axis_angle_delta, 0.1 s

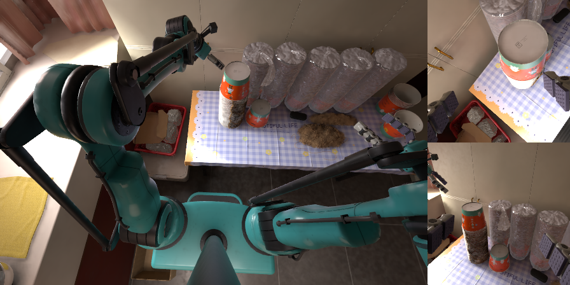R 334 -450 667, 89 42 -20, 38 -90 -21, 116. L 669 40 562, 47 -33 -82, -66 -75 -8, 116. Camera 33 1 1149, 40 2 -92, 4 -100 0

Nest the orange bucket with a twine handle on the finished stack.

done
